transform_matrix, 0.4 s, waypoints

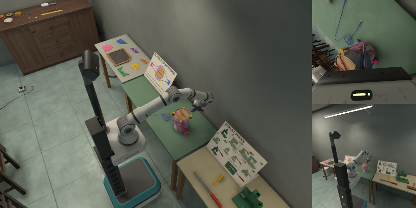R 677 -18 178, -34 35 -87, 61 -62 -49, 3. Base. Camera -224 -936 1718, 33 57 -76, 86 -52 -2
matrix: 0.714 0.612 -0.339 0.677 0.700 -0.623 0.349 -0.018 0.002 -0.487 -0.874 0.178; gripper: 0.003
base: 0.000 0.000 0.000

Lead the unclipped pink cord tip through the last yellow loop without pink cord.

matrix: 0.714 0.520 -0.468 0.658 0.700 -0.529 0.480 -0.036 0.002 -0.670 -0.742 0.175; gripper: 0.000
